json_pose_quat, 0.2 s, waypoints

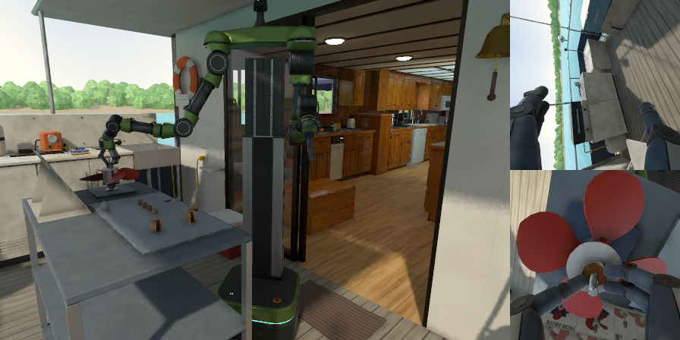R 280 -771 152, -2 0 -100, 20 98 0, 20, tips 0 -19 130, 12 19 131, -12 18 131. L 495 312 332, 91 20 -37, -36 -8 -93, 126, tips 0 75 145, 12 -74 147, -12 -74 147. Base. Camera 1697 361 456, -96 -22 -20, -23 97 0
{"right": {"position": [0.280, -0.771, 0.152], "rotation": [0.012, -0.101, -0.995, 0.000], "gripper": 0.020, "thumb": [0.000, -0.019, 0.130], "index": [0.012, 0.019, 0.131], "middle": [-0.012, 0.018, 0.131]}, "left": {"position": [0.495, 0.312, 0.332], "rotation": [0.439, -0.644, 0.518, -0.351], "gripper": 0.126, "thumb": [0.000, 0.075, 0.145], "index": [0.012, -0.074, 0.147], "middle": [-0.012, -0.074, 0.147]}, "base": [0.000, 0.000, 0.000]}

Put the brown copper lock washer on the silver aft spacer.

{"right": {"position": [0.281, -0.771, 0.152], "gripper": 0.016, "thumb": [0.000, -0.018, 0.130], "index": [0.012, 0.018, 0.131], "middle": [-0.012, 0.017, 0.131]}, "left": {"position": [0.495, 0.313, 0.331], "rotation": [0.439, -0.645, 0.518, -0.351]}}
